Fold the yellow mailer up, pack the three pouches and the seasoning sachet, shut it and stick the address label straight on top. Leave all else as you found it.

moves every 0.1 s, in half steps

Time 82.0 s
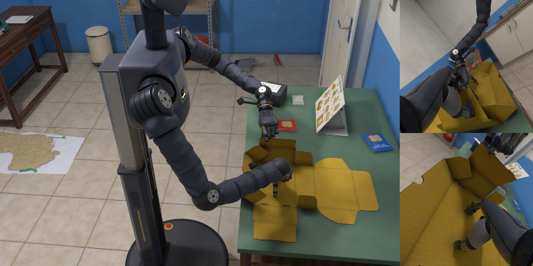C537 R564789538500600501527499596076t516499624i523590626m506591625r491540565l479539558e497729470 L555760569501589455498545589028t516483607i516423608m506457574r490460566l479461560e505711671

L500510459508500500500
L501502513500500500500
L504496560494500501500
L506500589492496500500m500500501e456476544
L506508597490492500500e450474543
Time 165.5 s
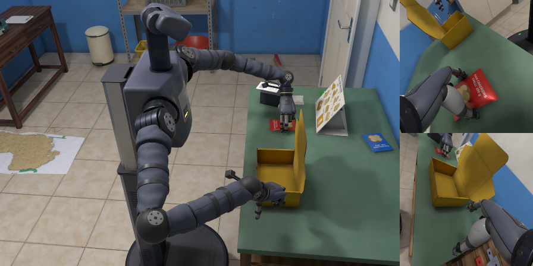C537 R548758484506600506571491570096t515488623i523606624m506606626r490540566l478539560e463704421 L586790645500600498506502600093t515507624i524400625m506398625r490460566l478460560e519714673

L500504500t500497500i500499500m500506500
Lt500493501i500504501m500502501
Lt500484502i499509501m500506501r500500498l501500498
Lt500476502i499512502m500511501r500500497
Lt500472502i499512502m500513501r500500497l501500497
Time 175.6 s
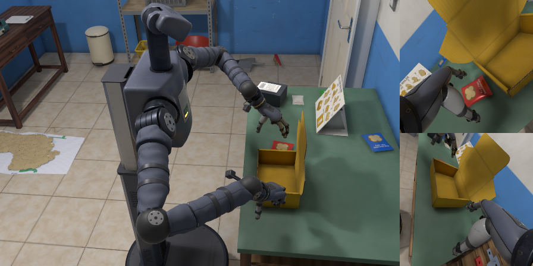C537 R548758485506600506571491570096t515488623i523606624m506606626r490540566l478539560e463704421 L565764595503600499406503533096t515512623i524394624m506393626r490460565l478461559e512712679

L506514509500504502500r500500501
L508516510
L511518508
L509518506
L509518504
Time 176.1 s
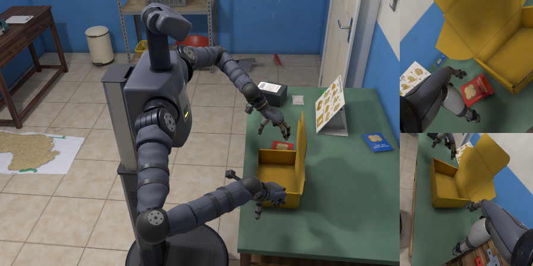C537 R548758485506600506571491570096t515488623i523606624m506606626r490540566l478539560e463704421 L568769597502600499406502535096t515512623i524394624m506393626r490460566l479461560e511712680

L512518502
L512518502
L510518502
L510518500
L512518500
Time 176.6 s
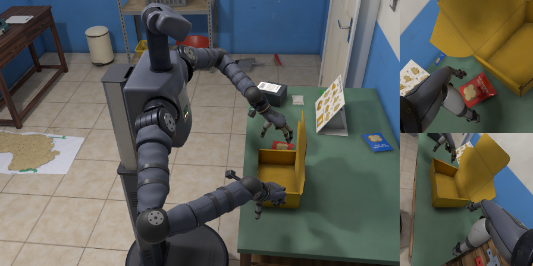C537 R548758485506600506571491570096t515488623i523606624m506606626r490540566l478539560e463704421 L571774597502600499406502535096t515512623i524394624m506393626r490460566l479461560e511714678

L513518499
L513518497
L511516496
L511516496
L511516494
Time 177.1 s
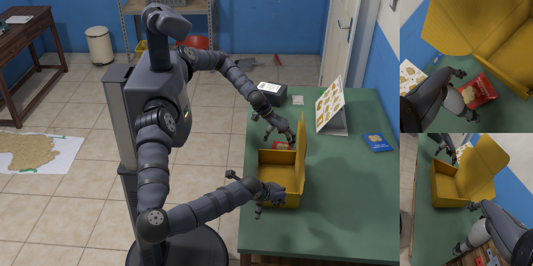C537 R548758485506600506571491570096t515488623i523606624m506606626r490540566l478539560e463704421 L574779596502600499406502535096t515512623i524394624m506393626r490460566l479461560e512717676

L509510498
hold
hold
hold
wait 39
L509518496
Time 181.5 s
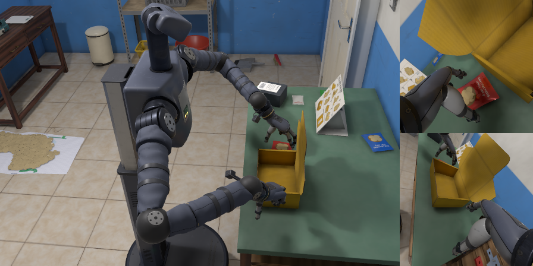C537 R548758485506600506571491570096t515488623i523606624m506606626r490540566l478539560e463704421 L575780596502600499406502535096t515512623i524394624m506393626r490460566l479461560e513718676

L518538493502496500500
L513540495
L504530499
L500522500e500502498
L498516500t500490502i500504501m500504500
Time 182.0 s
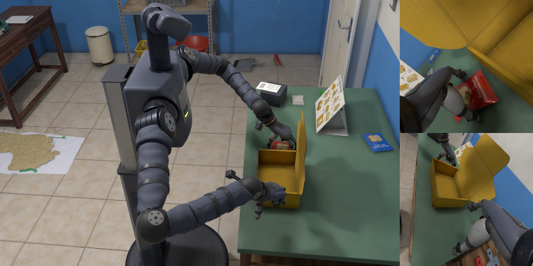C537 R548758485506600506571491570096t515488623i523606624m506606626r490540566l478539560e463704421 L577789595502600500406502533096t515512623i524394624m506394626r490460566l479461560e514722672

L500510500t500489502i500505501m500505500
L500506500t500491501i500506501
Lt500499500i500501500m500505500
hold
Lt500498501i500502501m501500500
Lt500488502i499506502m500503501r500500499l500500499
Lt501479502i499510502m500507501r500500497l500500497
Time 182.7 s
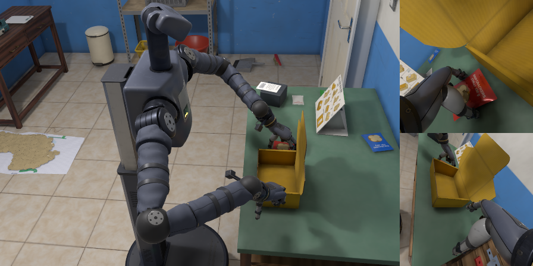C537 R548758485506600506571491570096t515488623i523606624m506606626r490540566l478539560e463704421 L577789595502600500406502533092t515505624i524398625m506397625r490460566l479461560e514722672

Lt501473501i499513502m500512501
Lt501475501r500500497l501500497
Lr500500497
Li499513502r500500497l501499498
Lr500500497l500500498
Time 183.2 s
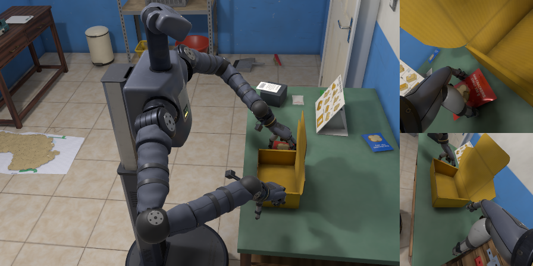C537 R548758485506600506571491570096t515488623i523606624m506606626r490540566l478539560e463704421 L577789595502600500406502533089t515503625i524399625m506398626r490460561l479460555e514722672

hold
Lr500499497l500500498
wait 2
L500500500r499499498l500499498
L500498500
L500496500
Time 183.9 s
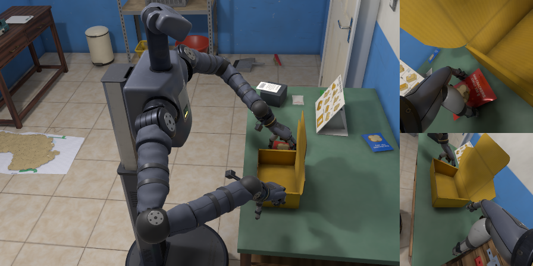C537 R548758485506600506571491570096t515488623i523606624m506606626r490540566l478539560e463704421 L577789595502600500406501533089t514503625i524399625m506398626r490458556l478459551e514722672

L500490500r500498499l500499499
L500482502
L495474503
L491466504t501481500m500512500
L486458507
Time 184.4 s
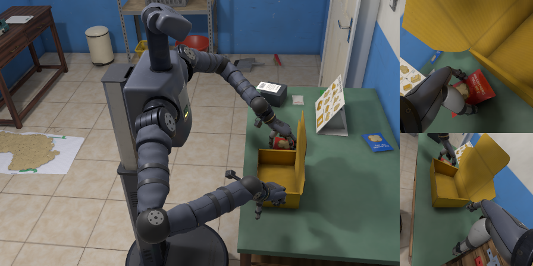C537 R548758485506600506571491570096t515488623i523606624m506606626r490540566l478539560e463704421 L576784596502600500406502533079t515496625i523406626m506399626r490457556l478458551e514720674

L480450508
L474444507
L470440506
L469444504
L482464500
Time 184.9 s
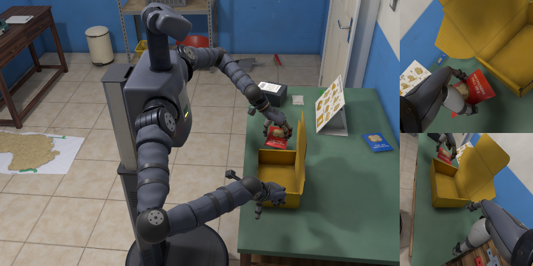C537 R548758485506600506571491570096t515488623i523606624m506606626r490540566l478539560e463704421 L569769597502600500406502533079t515496626i523406626m505399626r490457556l478458551e511713679

L494488499t499482500m501511500
L500498500
hold
Lt501481500i500507501
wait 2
L498498498
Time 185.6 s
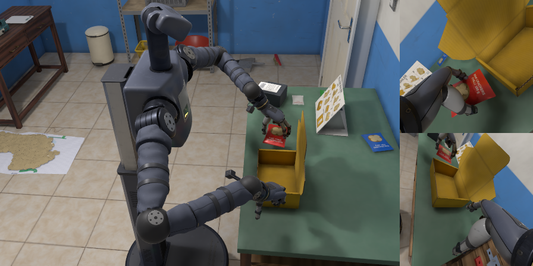C537 R548758485506600506571491570096t515488623i523606624m506606626r490540566l478539560e463704421 L568768597502600500406502533079t514496626i523406626m506399626r490457556l478458551e511712679

hold
hold
hold
hold
hold
hold
L500500500
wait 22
L490478480498494498500
L478458457499488496500
